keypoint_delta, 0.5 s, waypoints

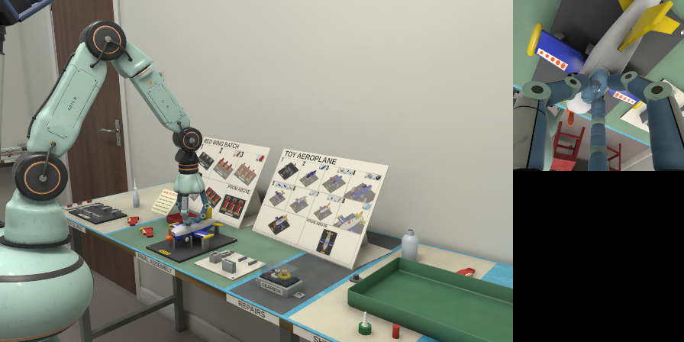R -210 433 1327, -1 100 1, 76 1 -65, 24, tips 0 -20 146, 17 10 145, -18 10 146. Base. Camera 518, 0 21 98, 100 2 0

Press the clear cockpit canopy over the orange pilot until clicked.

R500501501511501489488501508t500517492i483491491m518490490 B500500500
